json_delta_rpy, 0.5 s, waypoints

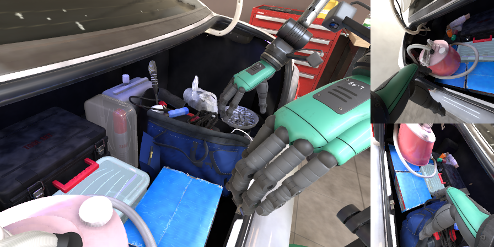R 329 -376 862, -7 0 -100, 100 0 -7, 96, tips 15 -12 123, 21 106 124, 4 106 125, -13 107 122, -28 104 102. L 491 -72 969, 0 0 -100, -100 0 0, 96, tips 15 12 123, 21 -106 124, 4 -106 125, -13 -107 122, -28 -104 102. Camera 677 70 1165, -31 -77 -55, -95 31 10

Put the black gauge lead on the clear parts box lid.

{"right": {"position": {"x": 23.0, "y": -26.5, "z": -5.9}, "rotation": {"roll": 0.7, "pitch": -5.0, "yaw": -13.3}, "grip": 0.70, "thumb": {"thumb_x": 0.2, "thumb_y": 20.1, "thumb_z": 1.3}, "index": {"index_x": -0.1, "index_y": -19.7, "index_z": 1.4}, "middle": {"middle_x": 0.0, "middle_y": -20.1, "middle_z": 0.0}, "ring": {"ring_x": 0.1, "ring_y": -20.4, "ring_z": 0.0}, "little": {"little_x": 1.0, "little_y": -14.3, "little_z": 6.4}}, "left": {"position": {"x": 1.2, "y": 0.2, "z": -1.3}, "rotation": {"roll": 0.0, "pitch": 0.1, "yaw": 0.0}}}
